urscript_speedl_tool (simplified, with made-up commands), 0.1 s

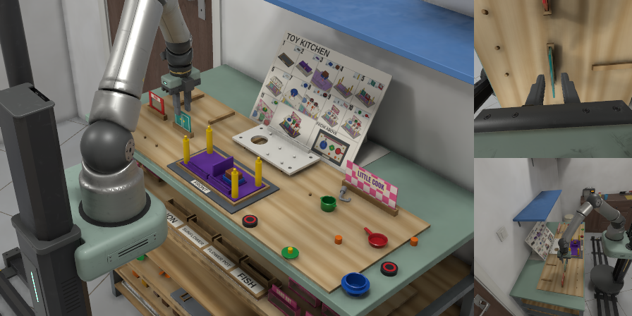R -167 1003 1802, 0 100 0, 77 0 64, 26. Base. Camera 1094, 0 55 84, 100 0 0

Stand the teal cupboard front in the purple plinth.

speedl(in_tool([-0.005, 0.000, 0.090, 0.00, 0.00, 0.00]), a=5)
rq_move(195)
set_base([0.000, 0.000, 0.00])
